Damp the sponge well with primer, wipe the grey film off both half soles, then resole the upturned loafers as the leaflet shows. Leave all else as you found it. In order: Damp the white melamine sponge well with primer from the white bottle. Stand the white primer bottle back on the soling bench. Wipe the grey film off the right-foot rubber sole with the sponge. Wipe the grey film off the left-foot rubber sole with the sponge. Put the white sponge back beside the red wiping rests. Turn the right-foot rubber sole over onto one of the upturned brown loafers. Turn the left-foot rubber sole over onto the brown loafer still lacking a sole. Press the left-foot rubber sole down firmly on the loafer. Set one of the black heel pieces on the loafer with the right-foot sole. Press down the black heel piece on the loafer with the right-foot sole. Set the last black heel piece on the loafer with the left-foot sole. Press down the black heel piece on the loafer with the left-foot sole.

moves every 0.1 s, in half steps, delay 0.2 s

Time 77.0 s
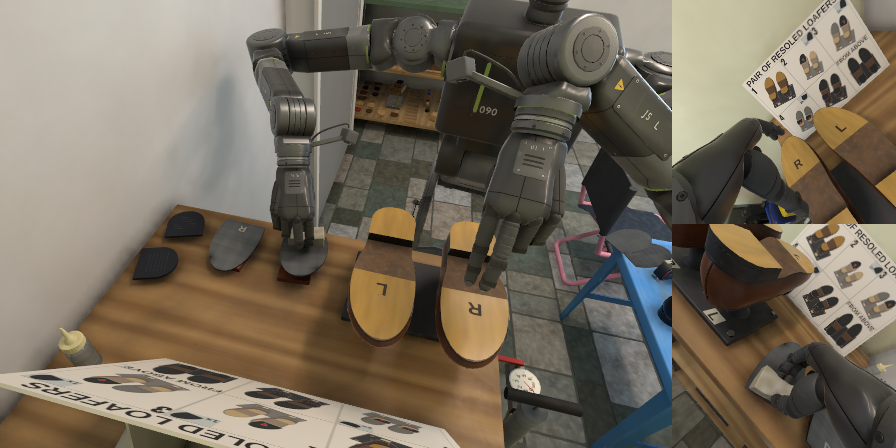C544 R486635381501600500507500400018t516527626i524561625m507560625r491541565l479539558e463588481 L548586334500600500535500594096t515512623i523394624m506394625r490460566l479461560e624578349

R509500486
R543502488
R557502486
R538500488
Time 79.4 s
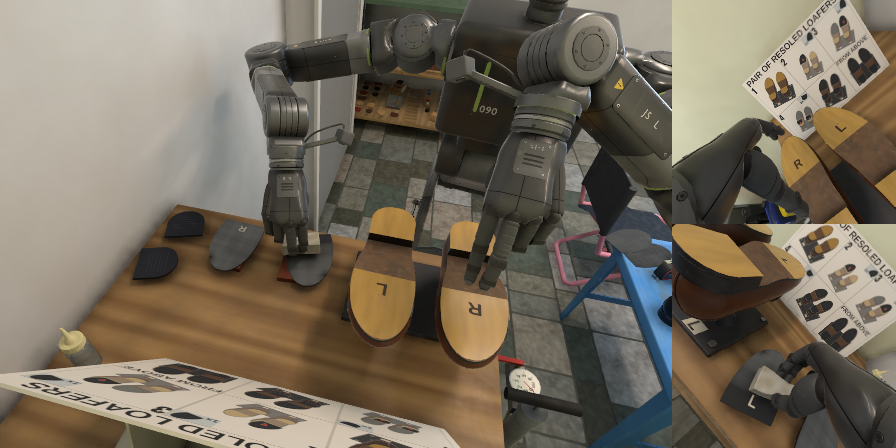C544 R485631369501600500507500400018t514529625i524562626m507561626r491541565l479539558e464596470 L547586334500600500535500594096t515512623i523394624m506394625r490460566l479461560e624578349

R500496479
hold
R503496503
hold
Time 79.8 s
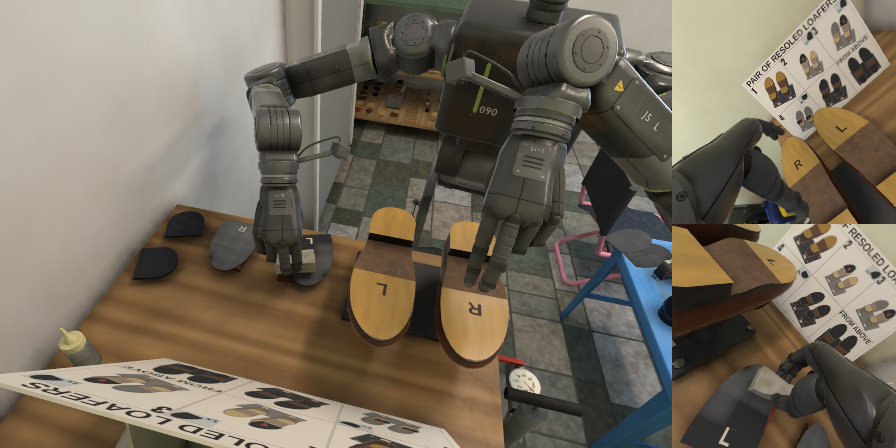C544 R484631364500600500507500400018t514529625i524562626m507561626r491541565l479539558e465599463 L547586334500600500535500594096t515512623i523394624m506394625r490460566l479461560e624578349

R513500499
R544506498
R565512501501498501500
R552518502
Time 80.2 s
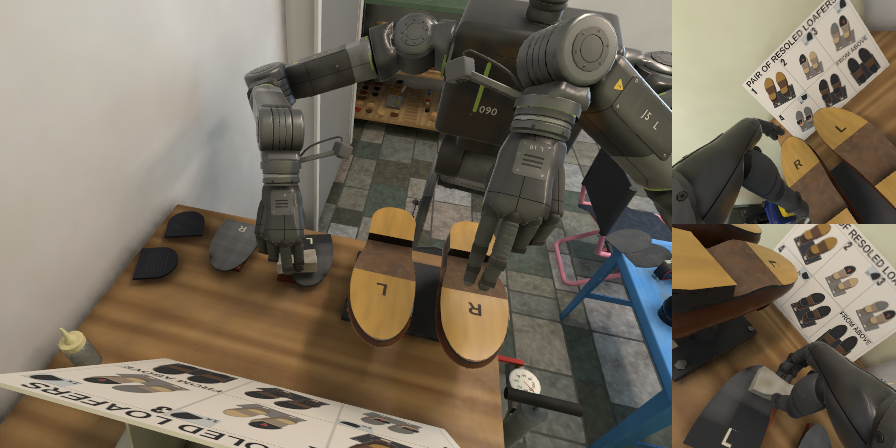C544 R490632364500600500508500400018t514529625i524562626m507561626r491541565l479539558e465600462 L547586334500600500535500594096t515512623i523394624m506394625r490460566l479461560e624578349

R517520501
R466512498e497490511
R442504498
R474502501
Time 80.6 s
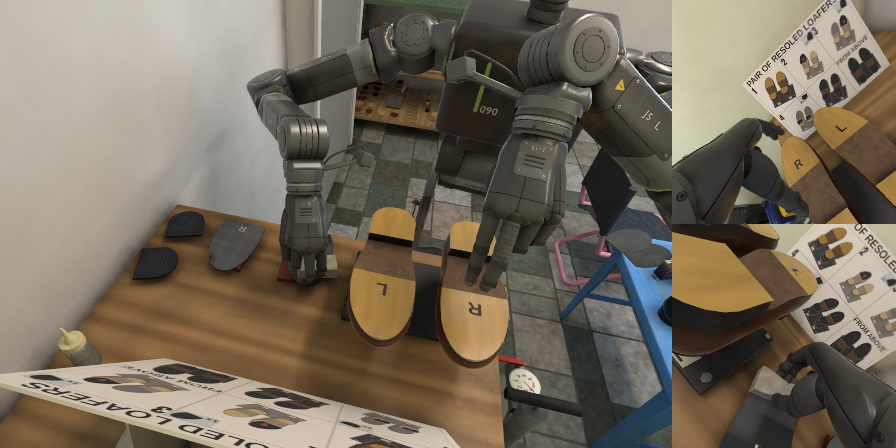C544 R489635363500600500508500400018t516528625i524562626m507561625r491541565l479539558e466602461 L548586334500600500535500594096t515512623i523394624m506394625r490460566l479461560e624578349

R525504504
R545502505
R541502507
R507502505
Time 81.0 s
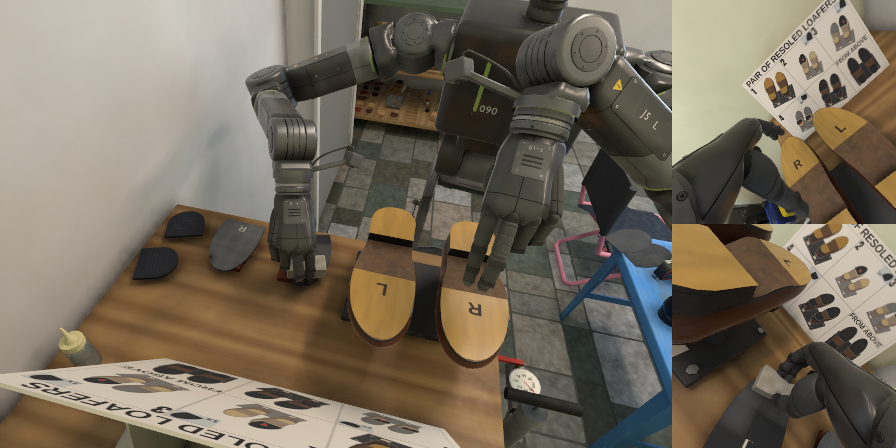C544 R493635364500600500508500400017t513529625i524562626m507561625r491541565l479539558e466601461 L547586334500600500535500594096t515512623i523394624m506394625r490460566l479461560e624578349

R472502501
R455502500
R462502502
R496502504
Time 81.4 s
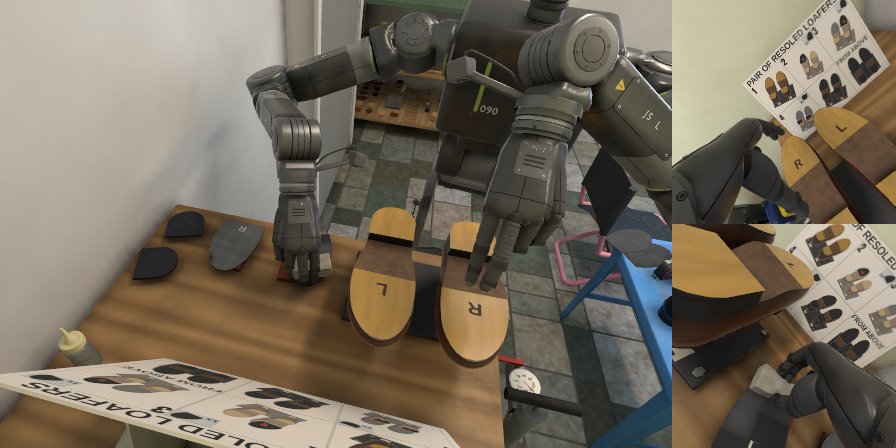C544 R488635364500600500508500400018t516528625i524562626m507561625r491541565l479539558e466601462 L548586334500600500535500594096t515512623i523394624m506394625r490460566l479461560e624578349

R528502504
R546502507
R541502507
R507500505
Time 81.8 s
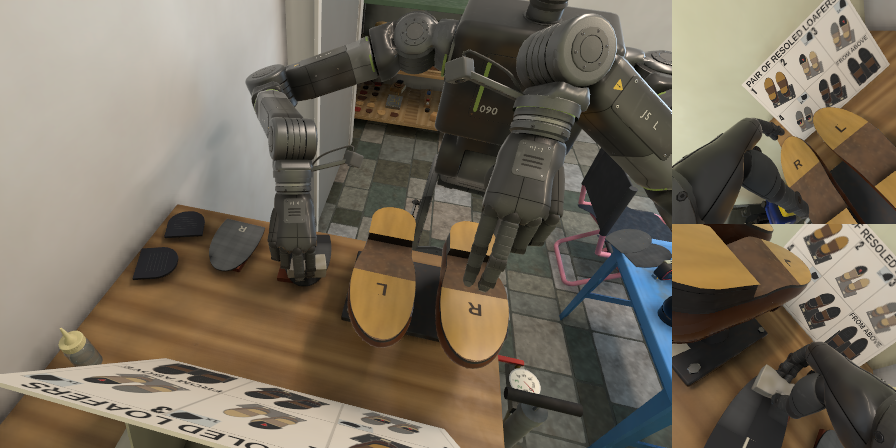C544 R493635364500600500508500400017t513529625i524562626m507561626r491541565l479539558e466601462 L547586334500600500535500594096t515512623i523394624m506394625r490460566l479461560e624578349

R473500503
R455502500
R457502500
R486502502
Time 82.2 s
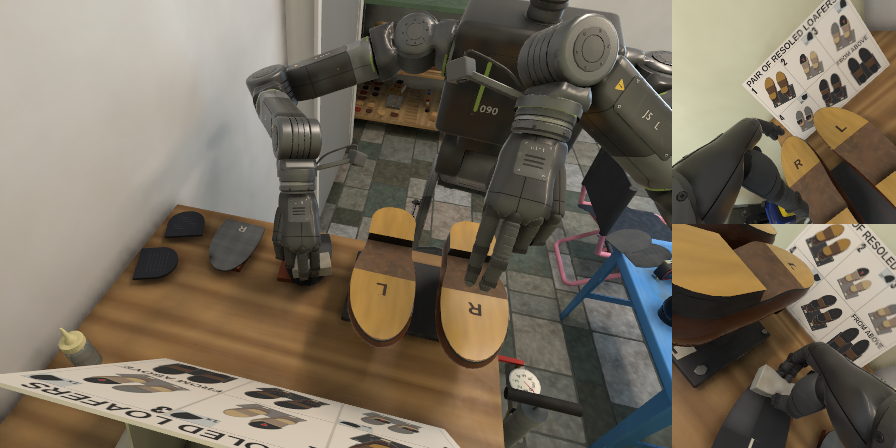C544 R489635364500600500508500400018t516528625i524562626m507561626r491541565l479539558e466601463 L548586334500600500535500594096t515512623i523394624m506394625r490460566l479461560e624578349

R508498503
R510488505
R492478512500504500500
R461476532499512501500
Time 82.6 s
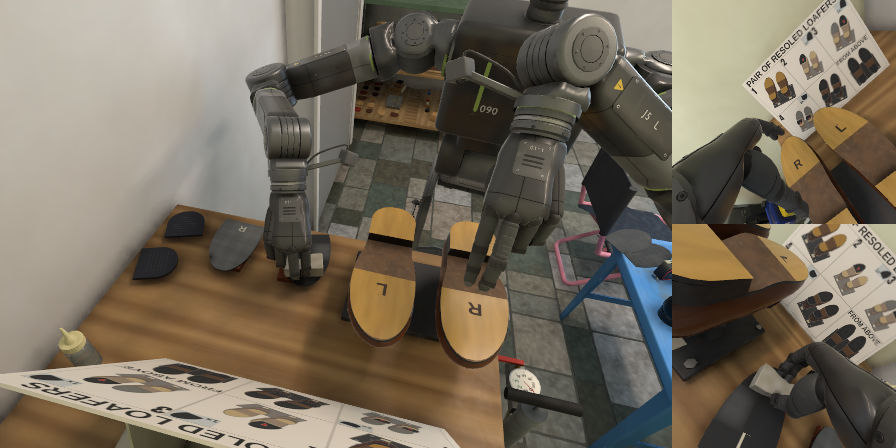C544 R487634365500600500508500400018t515528625i524562626m507561626r491541565l479539558e465600463 L547586334500600500535500594096t515512623i523394624m506394625r490460566l479461560e624578349

R436480551500520500500
R420486563500524500500
R415490564500524500500
R415490564500526500500
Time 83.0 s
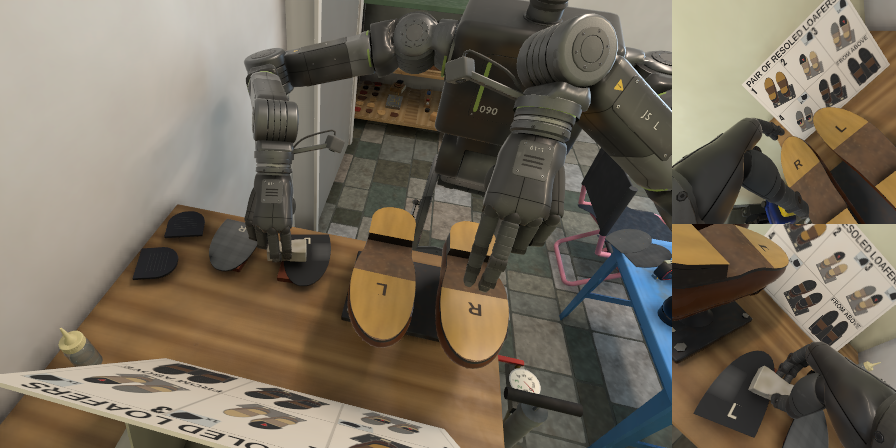C544 R475631374500600500495500400018t515528625i524562626m507561626r491541565l479539558e463592475 L547586334500600500535500594096t515512623i523394624m506394625r490460566l479461560e624578349

R418490562500524500500
R430490554500520500500
R448492541500516500500
R476496521
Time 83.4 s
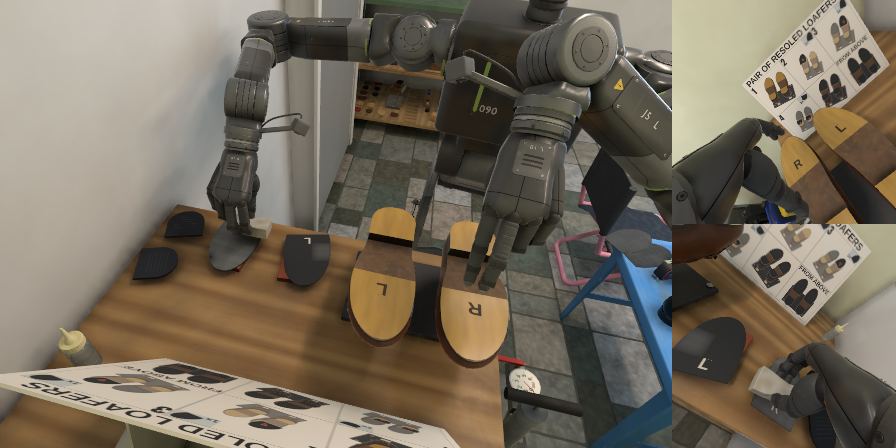C544 R457629387500600500478500403018t515528625i524562626m507561626r491541565l479539558e464576489 L547586334500600500535500594096t515512623i523394624m506394625r490460566l479461560e624578349

hold
R501498501
hold
R506502500
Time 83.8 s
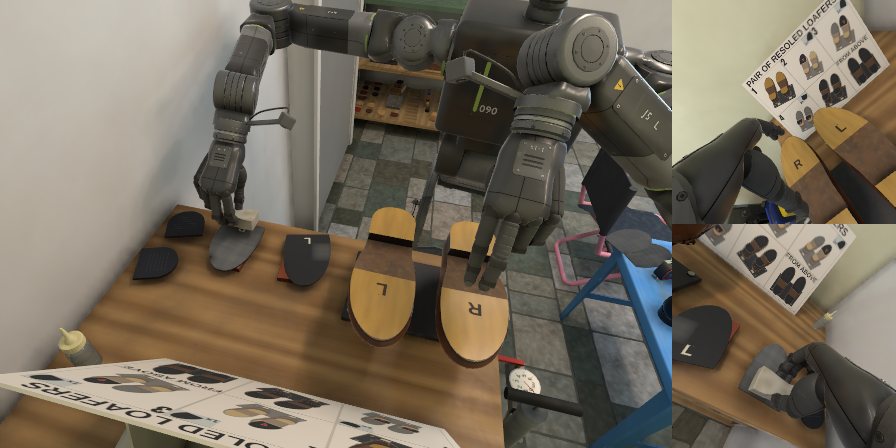C544 R454629390500600500474500403018t515528625i524562626m507561626r491541565l479539558e465573491 L547586334500600500535500594096t515512623i523394624m506394625r490460566l479461560e624578349

R514516495
R519526491501502501500
R516526494
R500520500
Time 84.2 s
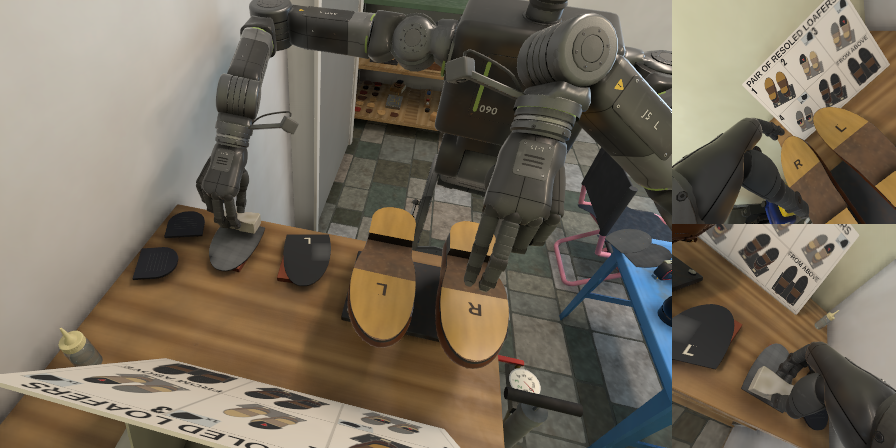C544 R456633389500600500474500404018t515528625i524562626m507561626r491541565l479539558e464575490 L547586334500600500535500594096t515512623i523394624m506394625r490460566l479461560e624578349

R471510510
R461504513
R491502505
R530502495
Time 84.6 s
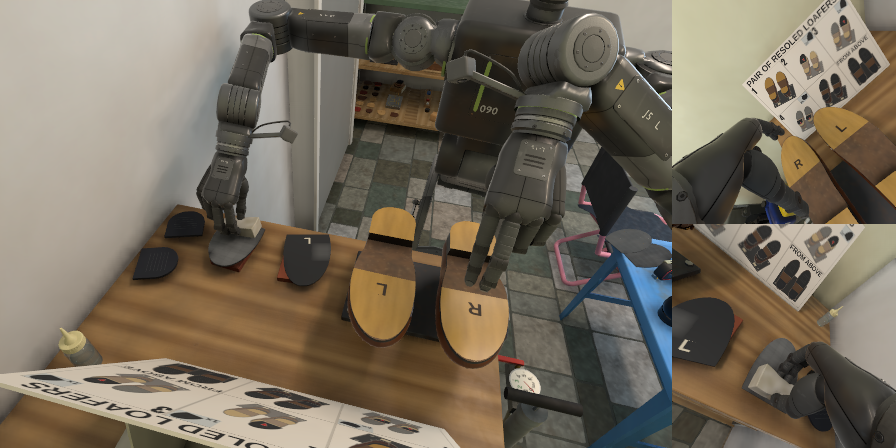C544 R452635389500600500474500404018t516528626i524561626m507561625r491541565l479539558e464575490 L548586334500600500535500594096t515512623i523394624m506394625r490460566l479461560e624578349

R549502489
R545502490
R508500500
R474500510
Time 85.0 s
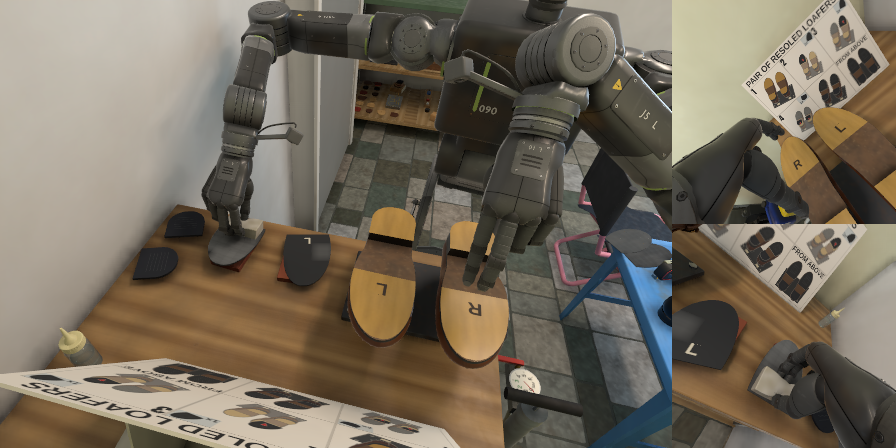C544 R459635388499600500473500404018t513528625i524561625m507560625r491541565l479539558e464577489 L547586334500600500535500594096t515512623i523394624m506394625r490460566l479461560e624578349

R454500514
R461502513
R496502504
R532502493
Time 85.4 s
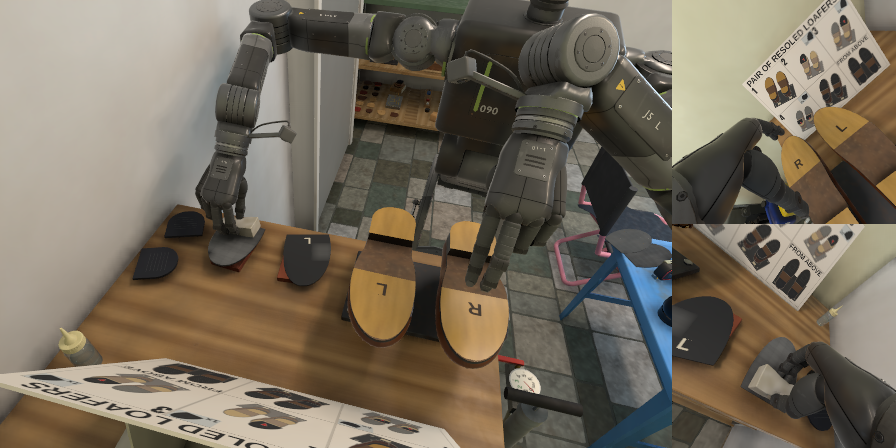C544 R451635390500600500474500404018t515528626i524561625m507560625r491541565l479539558e464575490 L548586334500600500535500594096t515512623i523394624m506394625r490460566l479461560e624578349

R552500489
R545500490
R503500500
R473496508
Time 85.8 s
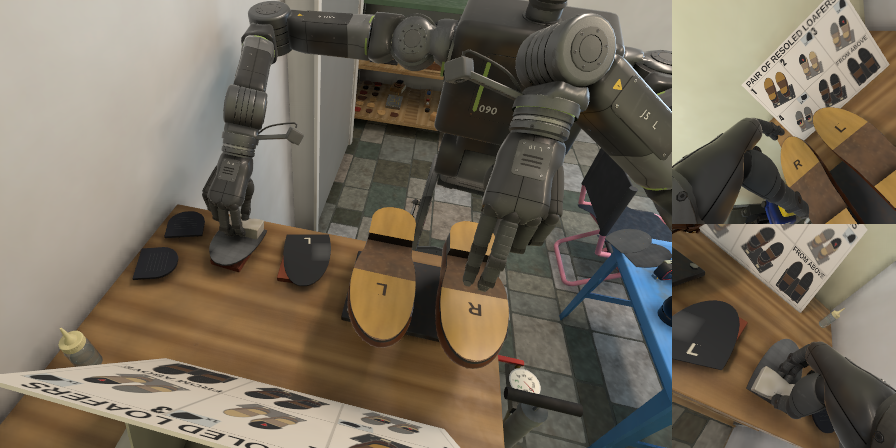C544 R458635388499600500473500404018t514528625i524561625m507560625r491541565l479539558e464577489 L547586334500600500535500594096t515512623i523394624m506394625r490460566l479461560e624578349

R474486507
R489480494
R496480471
R498484462
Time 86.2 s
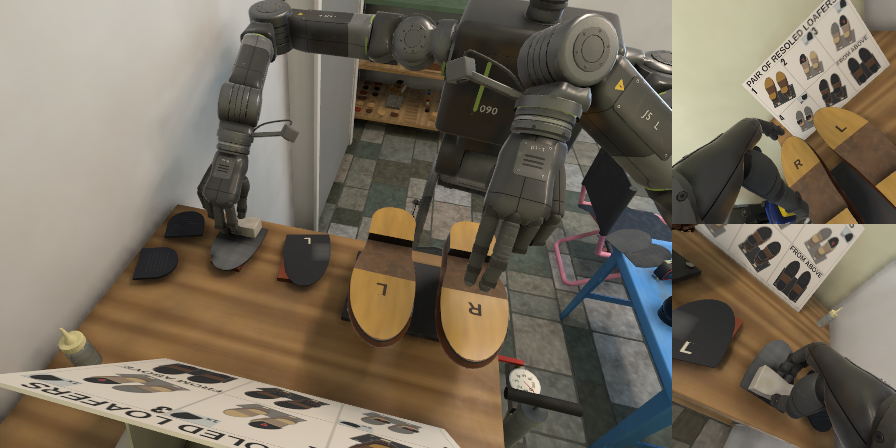C544 R454633388500600501473500404018t515528626i524561626m507561626r491541565l479539558e464577489 L547586334500600500535500594096t515512623i523394624m506394625r490460566l479461560e624578349

R500492476
R502494493
R501496501499500501500
hold
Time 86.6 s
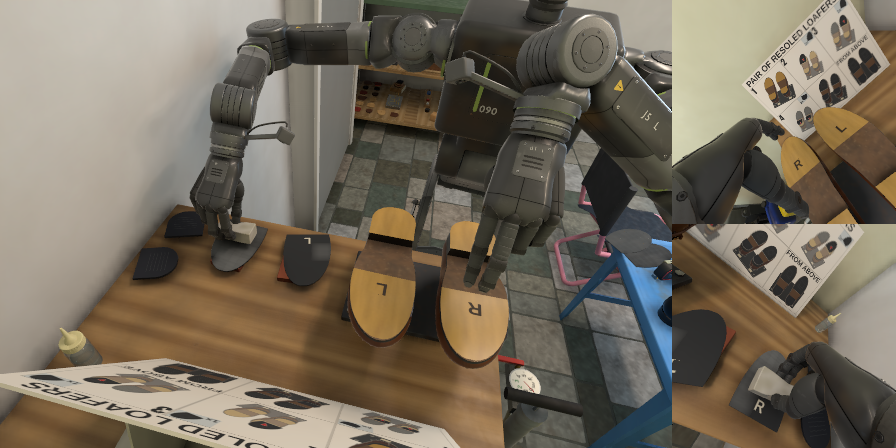C544 R454632383500600500474500404018t515528626i524561626m507561626r491541565l479539558e463584484 L547586334500600500535500594096t515512623i523394624m506394625r490460566l479461560e624578349

hold
hold
hold
hold
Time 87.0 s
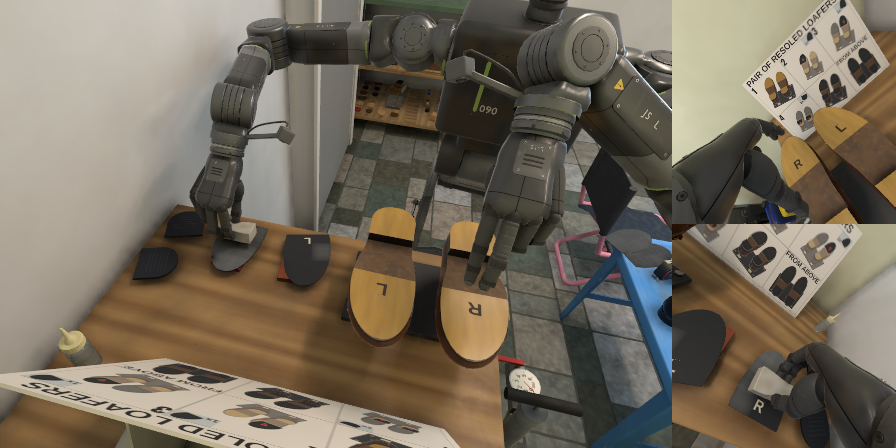C544 R453632383500600500474500404018t515528626i524561626m507561626r491541565l479539558e463583485 L547586334500600500535500594096t515512623i523394624m506394625r490460566l479461560e624578349

hold
hold
R525504486500502500500e498510486
R546508473500504500500
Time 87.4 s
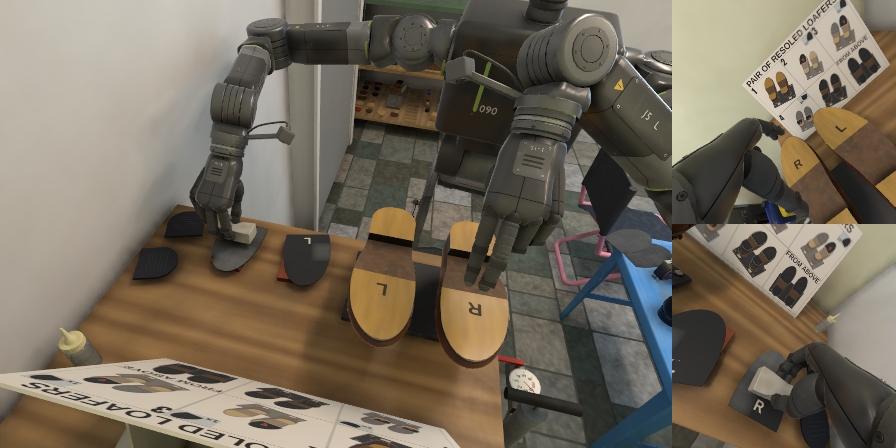C544 R454632383500600500473500404018t515528626i524561626m507561626r491541565l479539558e463583485 L547586334500600500535500594096t515512623i523394624m506394625r490460566l479461560e624578349

R540514475
R516518491
R484512506
R461506516
